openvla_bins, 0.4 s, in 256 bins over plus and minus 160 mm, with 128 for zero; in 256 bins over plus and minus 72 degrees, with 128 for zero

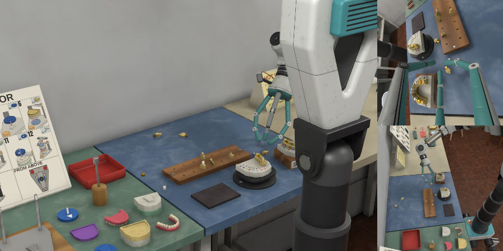R 234 41 1857, -32 92 -20, 12 25 96, 27, tips 0 -20 199, 17 10 200, -17 10 199. Base. Camera 869, -1 -91 -42

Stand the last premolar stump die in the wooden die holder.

128 141 134 116 142 127 39 128 128 128 128 128 128 128 128 128 128 128 128
